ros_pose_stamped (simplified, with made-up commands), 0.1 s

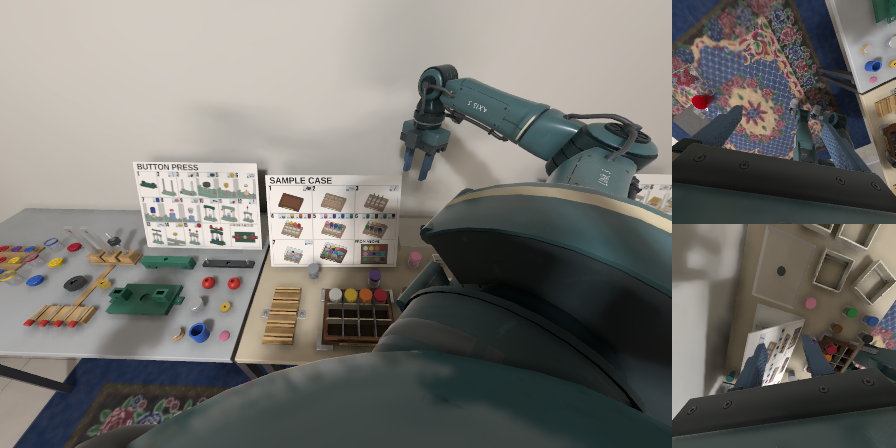R 325 -600 1091, -1 0 -100, -97 25 1, 48. L 373 338 1128, 0 0 -100, 0 -100 0, 110. Base. Head -45 43. Camera 88 -58 1404, 52 -52 -68, -71 -71 0
right_pose: {position: {x: 0.3250, y: -0.6000, z: 1.0913}, orientation: {x: 0.613, y: -0.790, z: -0.001, w: 0.004}}
right_gripper: {position: 0.0481}
left_pose: {position: {x: 0.3732, y: 0.3384, z: 1.1279}, orientation: {x: 1.000, y: 0.001, z: 0.000, w: 0.000}}
left_gripper: {position: 0.1100}
base: {forward: 0.0000, left: 0.0000, turn_left: 0.000}
head: {pan: -0.783, tilt: 0.750}

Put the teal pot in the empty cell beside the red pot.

right_pose: {position: {x: 0.3247, y: -0.6002, z: 1.0913}, orientation: {x: 0.613, y: -0.790, z: -0.001, w: 0.004}}
left_pose: {position: {x: 0.3729, y: 0.3382, z: 1.1281}, orientation: {x: 1.000, y: 0.001, z: 0.000, w: 0.000}}
base: {forward: 0.0010, left: -0.0025, turn_left: 0.026}
